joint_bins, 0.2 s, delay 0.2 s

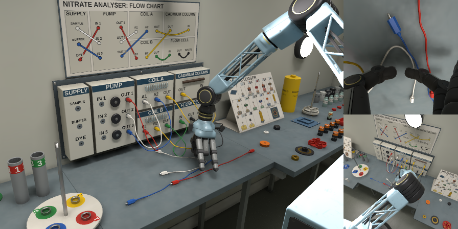R joints 43 58 38 102 -40 38 -137, 706 -133 32, 0 16 -99, -88 47 7, 16, tips 0 -21 158, 30 123 159, 0 19 160, -30 125 157. Torso joints 521. Base. Camera 13 701 652, 67 -65 -37, -68 -73 3

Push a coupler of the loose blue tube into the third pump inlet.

122 119 135 135 129 131 129 26 128 128 128 128 128 128 128 128 128 128 128 128 128 128 128 128
